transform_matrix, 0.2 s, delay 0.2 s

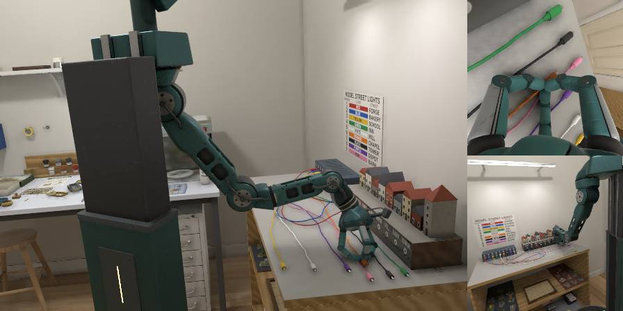R 250 -501 6, -50 -31 -81, -80 53 29, 2, tips 0 -9 137, 6 4 134, -10 6 136. Base. Camera -766 -664 572, 85 47 -24, 47 -88 -7
matrix: -0.335 -0.798 -0.501 0.250 -0.793 0.526 -0.308 -0.501 0.509 0.294 -0.809 0.006; gripper: 0.002; thumb: 0.000 -0.009 0.137; index: 0.006 0.004 0.134; middle: -0.010 0.006 0.136
base: 0.000 0.000 0.000

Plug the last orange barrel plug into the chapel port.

matrix: -0.334 -0.798 -0.502 0.249 -0.791 0.527 -0.310 -0.502 0.512 0.294 -0.807 0.015; gripper: 0.000; thumb: 0.000 -0.002 0.132; index: 0.000 0.000 0.130; middle: -0.001 0.001 0.130
